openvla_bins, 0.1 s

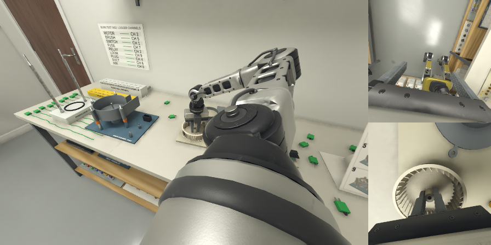R 58 38 691, 0 79 61, 99 -7 9, 20. L -304 117 -76, 0 79 62, 40 -56 72, 110. Base. Head -66 38. Camera 488, 0 -79 -61

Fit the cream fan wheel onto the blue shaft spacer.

127 118 120 128 128 129 0 128 128 128 128 128 128 255 128 128 128 128 128
